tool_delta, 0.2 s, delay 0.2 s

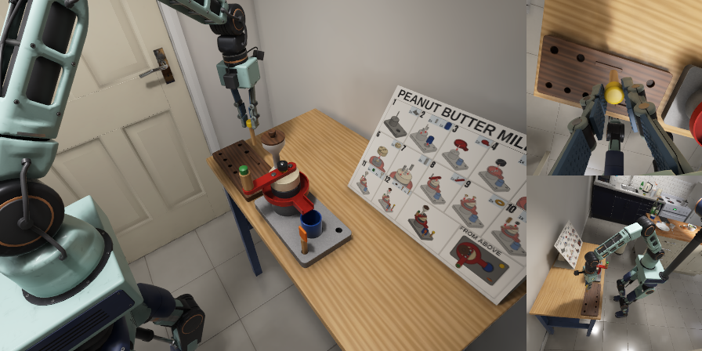R -114 460 763, 0 100 1, 88 0 -47, 22. Base. Camera 640, -11 67 74, 99 16 0

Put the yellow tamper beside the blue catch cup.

R467599497500499508495 B500500500
